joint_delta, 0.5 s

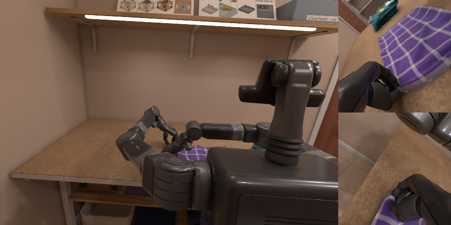R joints 99 -8 -92 82 86 -54 6, 399 240 15, -1 -5 -100, 9 99 -5, 0, tips 16 44 121, 21 57 125, 4 57 124, -13 55 122, -28 56 110. L joints 84 36 -59 53 105 -88 -74, 615 241 14, 0 -6 -100, -3 100 -6, 2, tips 16 -41 122, 21 -58 124, 4 -59 124, -13 -56 122, -28 -58 110. Torso joints 180. Base. Camera -267 241 510, 95 2 -31, 4 -100 6

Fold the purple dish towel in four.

R502512502516499499504500t501507497i499492497m500497499r500498500l500500500 L504498499506496498511498t500492497i500506498m500502499r500501500l500502500 B500500500
